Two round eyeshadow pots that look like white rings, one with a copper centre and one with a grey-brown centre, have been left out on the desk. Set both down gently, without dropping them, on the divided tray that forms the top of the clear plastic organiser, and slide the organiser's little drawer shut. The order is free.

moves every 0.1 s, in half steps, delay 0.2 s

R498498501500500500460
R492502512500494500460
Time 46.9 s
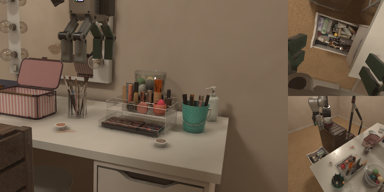C512 R470514401500600500531500595112

R482510531500486500460
R472518553499474498500
R461526574502464499500
R453534591502456499460
R448538601502452499470
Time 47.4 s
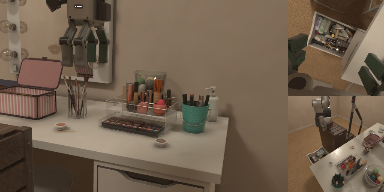C512 R465518411500600500514500599092

R446540606502448499500
R445540609502448499500
R444540607502448499500
R444540607504448498500
R445540609504446500500
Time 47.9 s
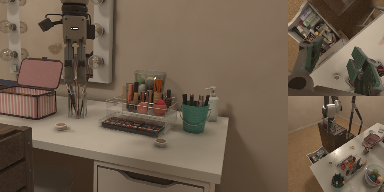C512 R452529438501600500470501595062

R445540609504446500500
R445540609502448499500
R444538607502448499500
R444540607502448499500
R444540607504448498500
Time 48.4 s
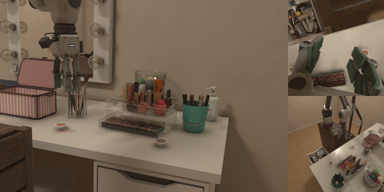C512 R438540466502600501429501571062

R447548604504454498500
R450560596503462501500
R462576576503476501500
R475584549
R486576525
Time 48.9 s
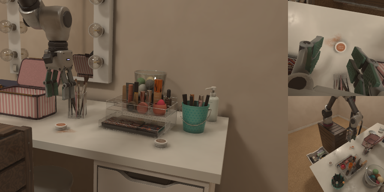C512 R426553489502600502409501542062

R493560509
R498536501
hold
hold
R498496501
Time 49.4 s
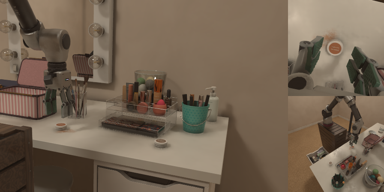C512 R424569494501600503409500540062

hold
R497496499
R496494500
hold
hold
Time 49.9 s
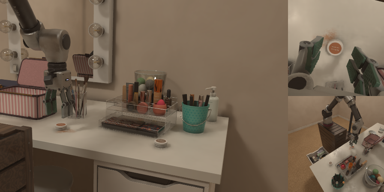C512 R423569494501600503409500540062

hold
R501512502
R503526503
R504536505
R503534503
R501530502
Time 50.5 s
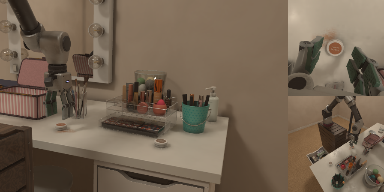C512 R424571495501600503409500540062

R501522502
R498512501
hold
hold
R497496499500500500475
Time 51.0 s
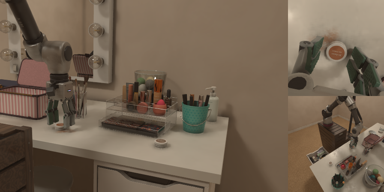C512 R425579496501600503409500540062

hold
hold
hold
hold
hold
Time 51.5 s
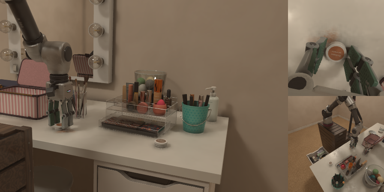C512 R424579496501600503409500540042

hold
R499498498500500500493
R499498498500500500504
hold
hold
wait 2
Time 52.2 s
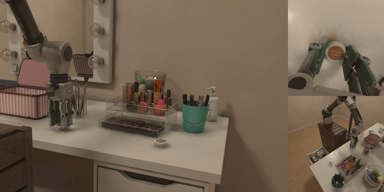C512 R425579496501600503409500540041

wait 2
R497474499500500494500
R500448500496500491500
R500420500495500487500
R508406503493500483500
R529404512492500480500
R552416522490500480500
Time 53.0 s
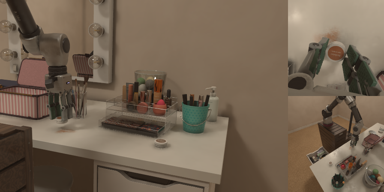C512 R425567496508600501409507540041

R576438532490500480500
R589456539492500480500
R595472543492500481500
R593480548496500484500
R593490553498500490500
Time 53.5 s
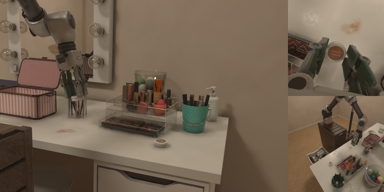C512 R440551502523597493411524539041

R592496556
R589502554
R579508552
R562514540
R541518526
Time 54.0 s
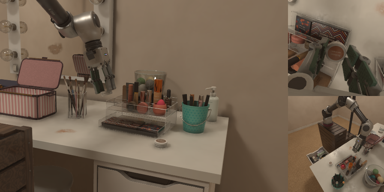C512 R464549516529595490413531538041

R518512512
R503504503
hold
hold
hold
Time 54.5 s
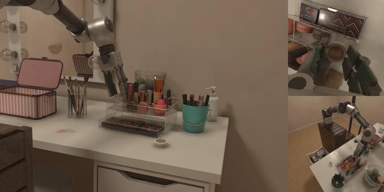C512 R474553522530595491413531538041

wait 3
R497498499
R497502499
R497506499
R497508499
R496508500
R496508502
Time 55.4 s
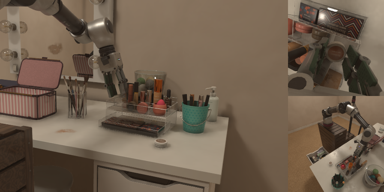C512 R473554522530595491413531538041

R498508501
R499508498
R498508496
R497508499
R497510499
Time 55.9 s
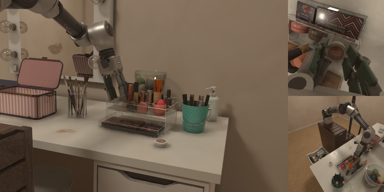C512 R473557522530595491413531538041

R499508498
R501508497
R501506497
R499506498
R497496499
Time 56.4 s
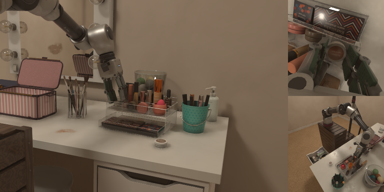C512 R474560522530595491413531538041

hold
hold
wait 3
R497496499500500500510
R497496499500500500504
hold
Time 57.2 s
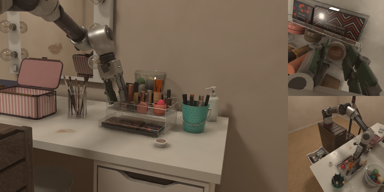C512 R474561522530595491413531538041

hold
hold
hold
hold
hold
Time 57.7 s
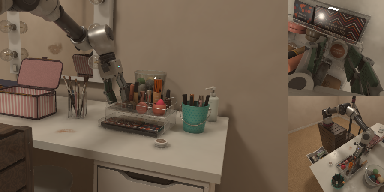C512 R474560522530595491413531538050

hold
hold
hold
hold
hold
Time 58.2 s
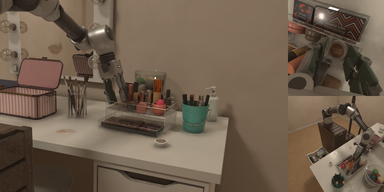C512 R474560522530595491413531538045

R491476499
R484458498
R480456478503500503500
R480472452507500506500
R482486423513498510500
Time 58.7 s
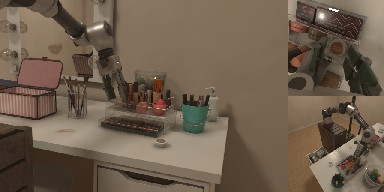C512 R472556522530595491413531538045

R483502405516498513500
R492514395519498514500
R500524399519498514500
R516536407519498516500
R530548419518498517500
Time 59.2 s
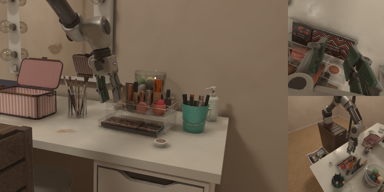C512 R469556501520598505410517540045

R537560431514498514500
R534566445513498510500
R521564472
R509554496
R506534515500500500500
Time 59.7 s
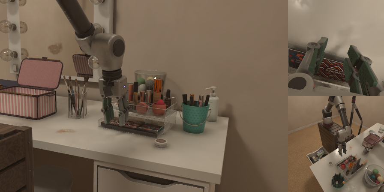C512 R477571483509598519408500540045

R508518520
R509506522
R507498523
R503496514
hold
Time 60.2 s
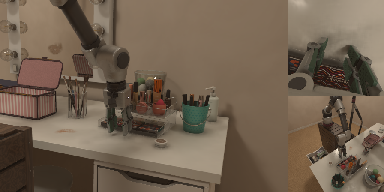C512 R480579487508598519408500540045

hold
R504496509
R508496520
R512496530500500500500
R512496530
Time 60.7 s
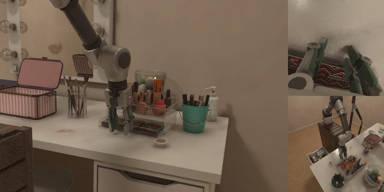C512 R481579490508598519408500540045

R512496530
R512496530
R509496527
R507496523
R504496516
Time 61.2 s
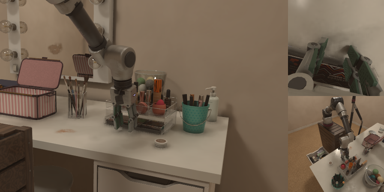C512 R484578497508598519408500540045

R502496510
R500496506
R500496504
R500496504
R500496504
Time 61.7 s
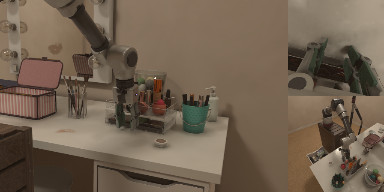C512 R485578500508598519408500540045

R500496504
hold
R499496503
R499496503
hold
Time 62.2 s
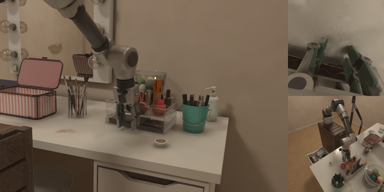C512 R486578501508598519408500540045

hold
hold
R498488479498500501500
R502478456496500502517
R516468433493500503500
R535466421491500504500
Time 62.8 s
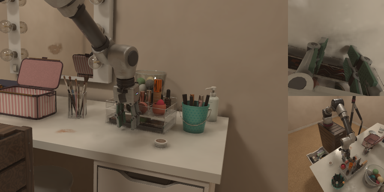C512 R486577499508598518408500540045

R554468420489500505500
R568470423489500505500
R576470426489500505500
R576474428489500505500
R572484432491500504500
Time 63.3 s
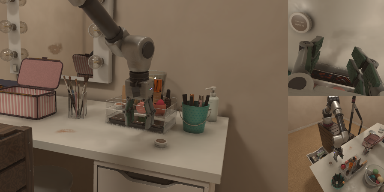C512 R498570480504599510408500540062

R561496438493500503500
R539516458494500500500
R517528482
R503524497
R499506498
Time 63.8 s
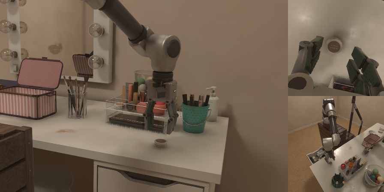C512 R514571466501600503408500540062

hold
R497496499
R498498501
R502510504
R502524506
R502528504
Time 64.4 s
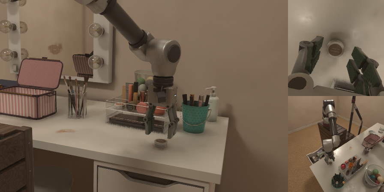C512 R514572466502600503408500540062

R501522502
R500512500
hold
hold
R497496499500500500475
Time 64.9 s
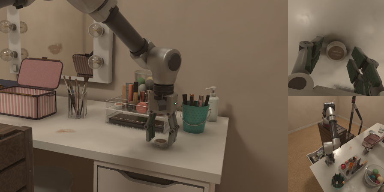C512 R515579467501600503408500540062

hold
hold
hold
hold
hold
R497496499502500499493
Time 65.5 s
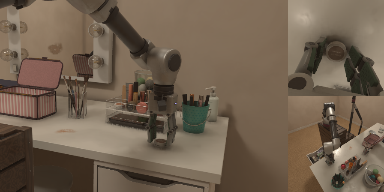C512 R515579467501600503408500540041

hold
R497496499500500500504
hold
hold
hold
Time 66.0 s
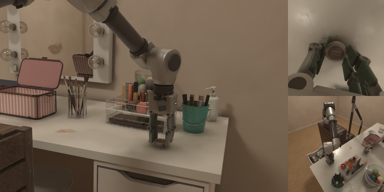C512 R515579467501600503408500540041

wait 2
R498470501499500498500
R493444503498500496500
R474422517497500493500
R453422532497500493500
R430434550496500491500
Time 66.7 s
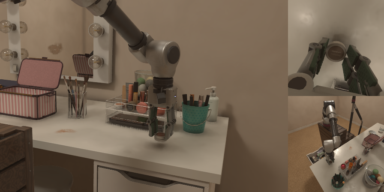C512 R514572467503600502408502540041

R416456558496500491500
R409468563496500491500
R410470565497500493500
R408470566497500493500
R408472566494500491500
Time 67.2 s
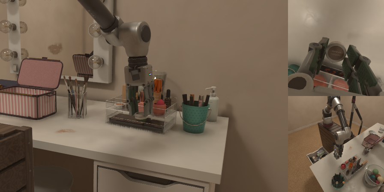C512 R493558483512599499409512540041

R408470566496500491500
R411472567497500493500
R428474577498500494500
R452478589498500496500
R489490595499500498500
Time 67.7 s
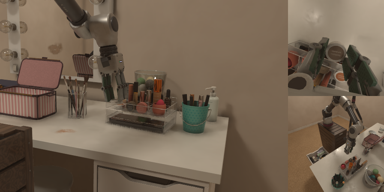C512 R472552499519598495410519539041

R518500592
R529514570
R521518547
R512512523
hold
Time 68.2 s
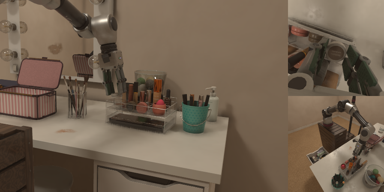C512 R473553522520598494410521539041

hold
R497498497
hold
hold
hold
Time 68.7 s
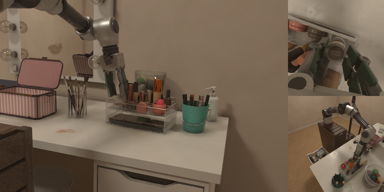C512 R473554523520598495410521539041

hold
R499502498
R499506498
R499508498
R499508498
R499508498
R497508499
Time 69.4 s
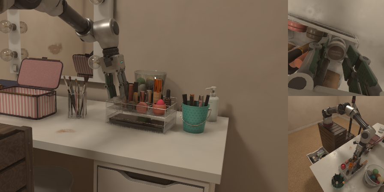C512 R473556523520598495410521539041

R497508499
R497508499
R497506499
R497496499
hold
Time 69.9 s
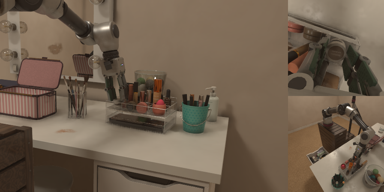C512 R473558523520598495410521539041

hold
hold
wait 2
R499496498500500500510
R498496496500500500504
hold
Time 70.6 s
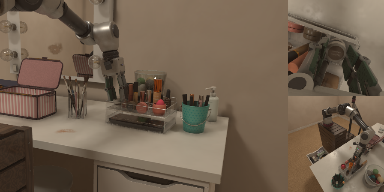C512 R473558523520598495410521539041

R497496499
hold
hold
hold
hold
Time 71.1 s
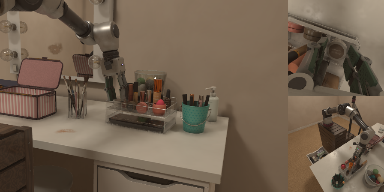C512 R473558523520598495410521539045

hold
R493478499
R488460496
R482450483504500500500
R479456463508500503500
R475456439511500506500
R473462423515498509540
R473464412518498508540
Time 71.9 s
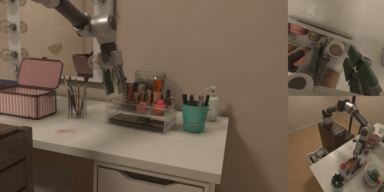C512 R470549518519598499410518540045

R476466410518500508540
R481466415516500508540
R486470424515500509540
R488476440512498508527
R492482458507500506500
